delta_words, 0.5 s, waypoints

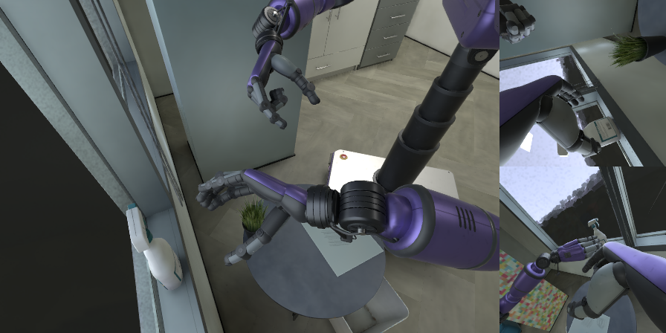R 123 444 608, 62 43 -66, -76 14 -63, 72, tips 26 15 218, 26 149 219, 11 76 130, -17 70 115, -37 68 104. L -91 578 300, -83 45 -34, 39 2 -92, 135, tips 26 -2 218, 36 -162 220, 7 -163 219, -22 -163 212, -48 -165 188. Camera 1413, -3 75 66, 100 4 0

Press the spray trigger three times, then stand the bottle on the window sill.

done
